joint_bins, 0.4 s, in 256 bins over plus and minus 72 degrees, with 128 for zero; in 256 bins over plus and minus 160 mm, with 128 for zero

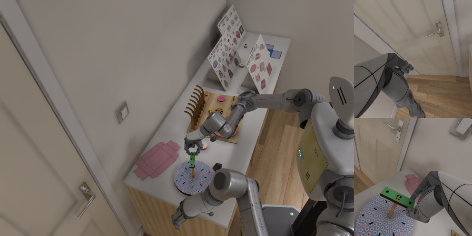R joints 32 46 -42 127 28 -84 72, 594 -173 192, 1 19 -98, 100 -6 0, 10, tips 16 32 133, 17 68 135, 7 49 68, -11 46 61. L joints 70 72 -50 137 65 -100 92, 569 250 414, 0 0 -100, -96 -29 0, 104, tips 9 10 133, 25 -112 135, 6 -113 135, -11 -113 131. Torso joints 803. Base. Camera 531 625 1310, 11 -68 -73, -99 -8 -7

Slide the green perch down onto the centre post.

128 128 128 128 128 128 128 0 128 128 128 128 128 128 128 128 128 128 128 128 128 128 128 128 128 128 128 255 128 128 128 128 128 128 128 128 128 128 128 128 128 128 128 128
